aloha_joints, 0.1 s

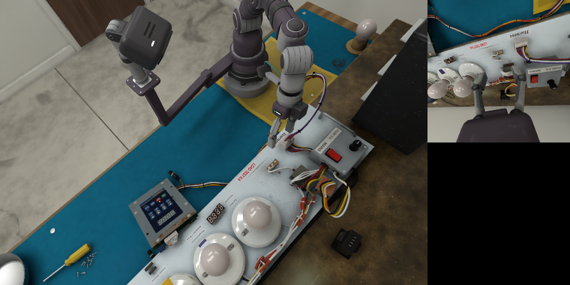R joints 30 33 -3 64 9 73 140, 283 -200 1075, 11 -16 -98, 3 99 -15, 50. Camera 410 -449 1575, -40 24 -89, 69 72 -12
[0.524, 0.573, -0.049, 1.119, 0.154, 1.268, 2.444, 0.54]

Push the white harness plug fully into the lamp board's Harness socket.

[0.631, 0.480, 0.013, 1.262, 0.109, 1.091, 2.439, 0.54]
